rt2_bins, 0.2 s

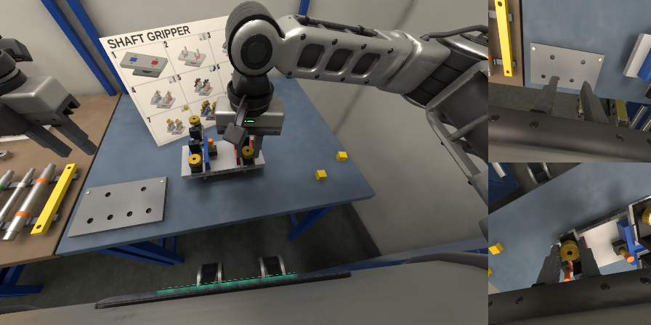R 345 -39 136, 1 1 -100, 12 99 1, 26. L 344 284 185, 0 0 -100, 2 -100 0, 36. Base. Head -6 54. Camera 112 -7 422, 58 -6 -81, -10 -100 0

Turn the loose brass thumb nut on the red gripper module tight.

0 128 128 128 129 128 39 255 128 128 128 128 128 128 172 128 128 128 128 128
